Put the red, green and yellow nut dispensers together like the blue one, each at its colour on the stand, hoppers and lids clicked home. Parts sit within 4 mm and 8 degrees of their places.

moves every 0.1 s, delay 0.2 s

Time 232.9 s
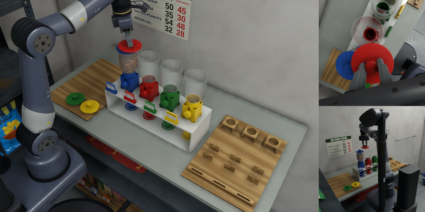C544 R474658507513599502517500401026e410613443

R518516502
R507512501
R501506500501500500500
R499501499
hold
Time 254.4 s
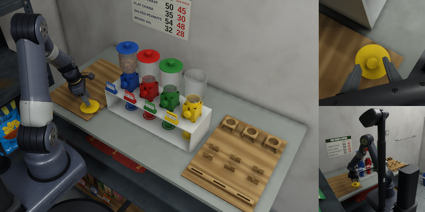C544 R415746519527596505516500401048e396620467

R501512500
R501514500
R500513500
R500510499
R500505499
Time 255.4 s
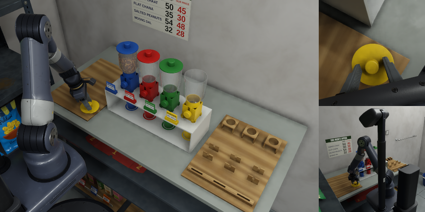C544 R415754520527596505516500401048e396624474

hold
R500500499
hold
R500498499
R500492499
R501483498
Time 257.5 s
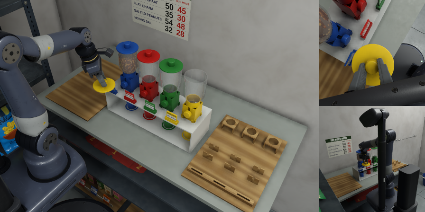C544 R445697494527596505517501401026e391610422

R540467483
R541469485
R544470485
R545472486
R546473487
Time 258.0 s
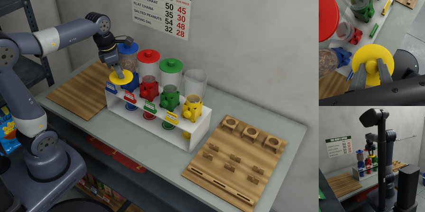C544 R466678485527596505517501401026e391610422

R548475489
R548478491
R549480492
R551482493500500500500
R553486495
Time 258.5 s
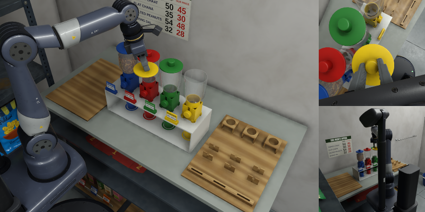C544 R491664478527596505517500401026e403610430

R554490497
R553494499
R552499500
R546507501
R536514502
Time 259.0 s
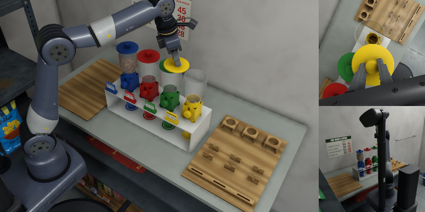C544 R519657475527596505517500401026e427618439

R520516502
R508516500
R501508499
R499502499
hold
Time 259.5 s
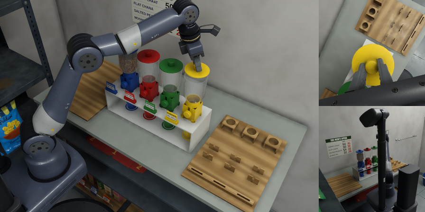C544 R536665476527596505517500401026e443627443

hold
hold
hold
R498499500
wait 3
R499501499
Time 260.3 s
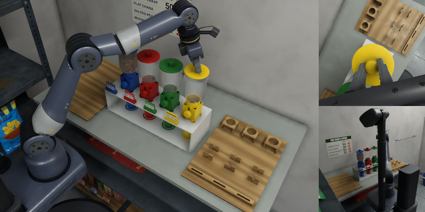C544 R535665476527596505517500401026e442626443

R499503500
R499504500
R498504500
R499505500
R499505500
R499505499
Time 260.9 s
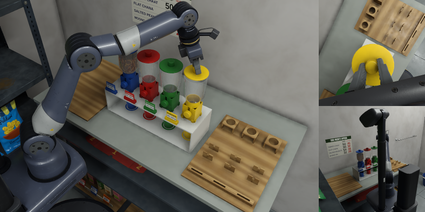C544 R535667476527596505517500401026e442626443

R499504499
R499505499
R499505500
R499505500
R499507500
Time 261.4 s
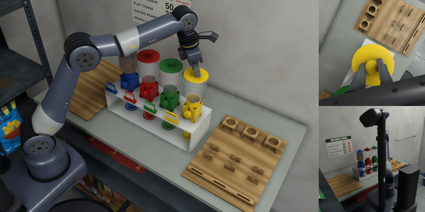C544 R535670476527596505517500401026e441626443

R499509500
R500511500
R500514500
R500516500
R499518500
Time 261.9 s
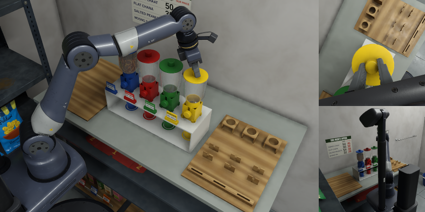C544 R535671476529596505517500401026e440625443

R499520500
R500523500
R501500500500500502500
R500500500
hold
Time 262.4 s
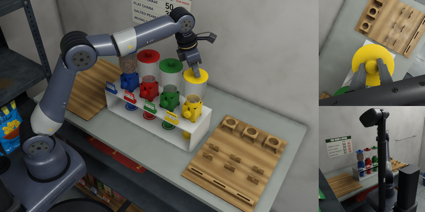C544 R535671476530595506517501401026e439624442

hold
hold
hold
hold
hold
